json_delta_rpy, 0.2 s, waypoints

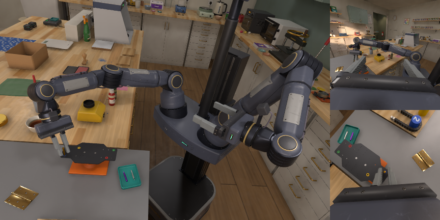R 687 -122 87, 1 50 -87, 100 -2 0, 15. L 358 216 341, 7 -100 -7, -100 -6 -3, 110. Camera 848 453 702, -62 -52 -59, -71 69 14

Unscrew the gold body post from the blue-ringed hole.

{"right": {"position": {"x": 0.1, "y": 0.0, "z": 0.2}, "rotation": {"roll": 0.0, "pitch": 0.1, "yaw": -7.5}}, "left": {"position": {"x": 0.1, "y": 0.1, "z": -0.1}, "rotation": {"roll": 0.0, "pitch": -0.1, "yaw": 0.0}}}
